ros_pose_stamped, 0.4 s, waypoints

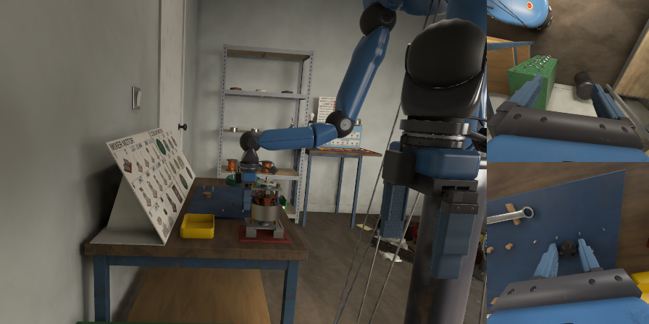R 484 -196 25, 0 0 -100, 2 100 0, 40. L 345 510 201, 0 0 -100, 0 100 0, 94. Base. Camera 589 849 350, -8 -98 -16, -100 7 6
right_pose: {position: {x: 0.4842, y: -0.1960, z: 0.0246}, orientation: {x: 0.009, y: 1.000, z: 0.001, w: 0.001}}
right_gripper: {position: 0.0402}
left_pose: {position: {x: 0.3453, y: 0.5103, z: 0.2009}, orientation: {x: 0.000, y: 1.000, z: 0.000, w: 0.000}}
left_gripper: {position: 0.0940}
base: {forward: 0.0000, left: 0.0000, turn_left: 0.000}

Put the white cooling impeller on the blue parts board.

right_pose: {position: {x: 0.4842, y: -0.1954, z: 0.0565}, orientation: {x: 0.009, y: 1.000, z: 0.001, w: 0.001}}
right_gripper: {position: 0.0439}
left_pose: {position: {x: 0.3456, y: 0.5102, z: 0.2009}, orientation: {x: 0.000, y: 1.000, z: 0.000, w: 0.000}}
base: {forward: 0.0000, left: -0.0001, turn_left: 0.000}
